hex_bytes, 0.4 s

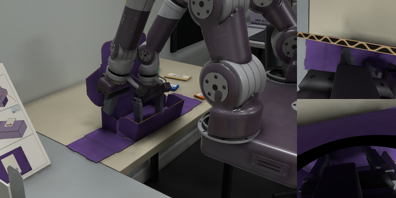R -5 528 1058, 0 100 0, 65 0 76, 94. L -132 462 975, -28 93 24, 66 1 75, 0. Base. Camera 543, -1 40 92, 100 1 0

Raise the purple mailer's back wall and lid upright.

8047FF6DE800800800000806801811800800800FFF800800800
